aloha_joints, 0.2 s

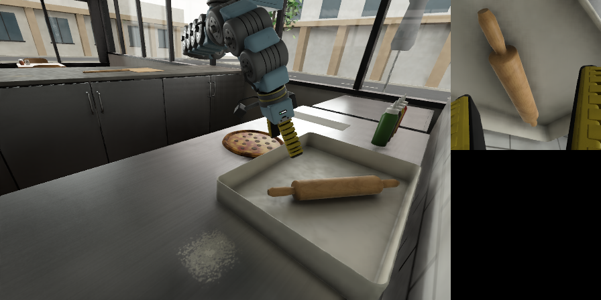R joints -19 32 -31 1 30 -31 -79, 272 633 1055, -38 13 -92, -32 -95 0, 92. Torso joints 285. Base. Camera 662 972 1277, -46 -76 -45, -87 50 5
[-0.329, 0.564, -0.532, 0.019, 0.518, -0.544, -1.372, 1.00, 0.285, 0.000, 0.000, 0.000]

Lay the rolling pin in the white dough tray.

done
